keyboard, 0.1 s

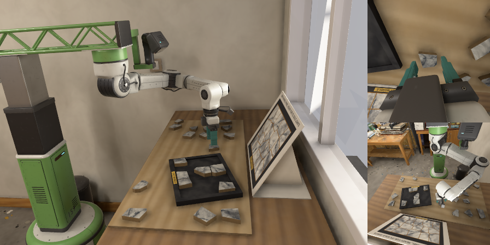R 92 548 1219, 0 100 0, -16 0 99, 62. Base. Camera 605, -3 35 94, 100 7 0

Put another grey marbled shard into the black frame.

> f6
